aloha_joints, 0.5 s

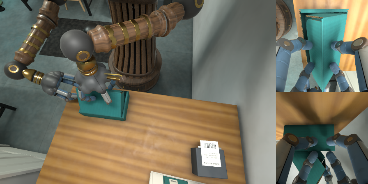R joints 19 19 -10 64 59 -94 -146, 660 -135 873, 0 83 -56, -70 40 59, 38, tips 0 -28 179, 28 0 179, 0 29 179, -28 0 179. L joints 22 39 -67 87 36 -98 -85, 680 11 969, 6 -5 -100, 68 73 1, 65, tips 0 42 179, 43 -1 180, 0 -42 179, -42 0 179. Torso joints 553. Base. Camera 881 234 1531, -38 -10 -92, -17 98 -4
[0.379, 0.689, -1.165, 1.527, 0.626, -1.713, -1.483, 0.33, 0.000, 0.042, 0.179, 0.043, -0.001, 0.180, 0.000, -0.042, 0.179, -0.042, 0.000, 0.179, 0.337, 0.339, -0.178, 1.117, 1.022, -1.648, -2.549, 0.19, 0.000, -0.028, 0.179, 0.028, 0.000, 0.179, 0.000, 0.029, 0.179, -0.028, 0.000, 0.179, 0.553, 0.000, 0.000, 0.000]

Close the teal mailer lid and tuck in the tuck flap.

[0.617, 0.493, -1.423, 1.740, 0.244, -1.526, -1.448, 0.33, 0.000, 0.043, 0.179, 0.041, 0.002, 0.179, 0.000, -0.041, 0.179, -0.041, 0.000, 0.179, 0.334, 0.334, -0.184, 1.120, 1.001, -1.632, -2.551, 0.12, 0.000, -0.029, 0.179, 0.028, 0.000, 0.179, 0.013, 0.008, 0.168, -0.029, -0.002, 0.180, 0.550, 0.000, 0.000, 0.000]
